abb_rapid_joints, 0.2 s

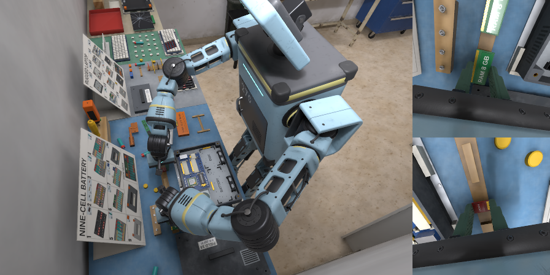R joints 87 2 -109 66 -96 67 -22, 474 14 23, 1 -1 -100, 100 0 1, 29. L joints 99 39 -122 89 88 -56 -39, 476 260 40, 1 -1 -100, -100 1 -1, 29. Torso joints 502. Base. Camera 475 556 988, -21 -55 -81, -96 29 5
T_ROB_R: MoveAbsJ [87.5,1.5,-109.3,66.0,-96.2,67.1,-21.8], vmax, fine, tool0;
T_ROB_R: g_MoveTo 29.0;
T_ROB_L: MoveAbsJ [98.8,39.2,-121.6,89.3,88.3,-56.2,-39.3], vmax, fine, tool0;
T_ROB_L: g_MoveTo 28.9;
Set_torso [502.5];
Set_base [0.0,0.0,0.0];

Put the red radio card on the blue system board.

T_ROB_R: MoveAbsJ [88.4,2.0,-109.0,67.2,-95.9,67.7,-21.4], vmax, fine, tool0;
T_ROB_R: g_MoveTo 18.3;
T_ROB_L: MoveAbsJ [101.8,39.0,-122.4,92.9,88.6,-57.3,-36.1], vmax, fine, tool0;
T_ROB_L: g_MoveTo 17.9;
Set_base [-0.2,-0.1,0.0];
